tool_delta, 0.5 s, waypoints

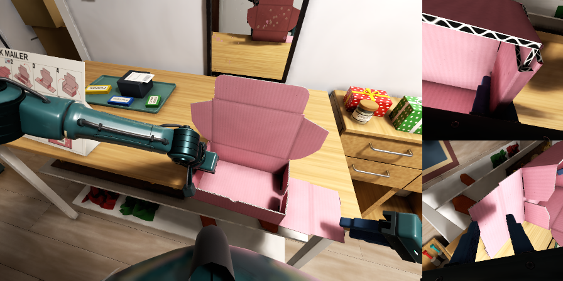R 323 465 180, -56 69 46, -67 -70 23, 40. L -26 483 372, 15 89 42, -95 1 32, 9. Base. Head 0 45. Camera 1312, 0 71 71, 100 0 0

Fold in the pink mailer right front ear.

R498456484485493503500 L501500502500500500496 E501500
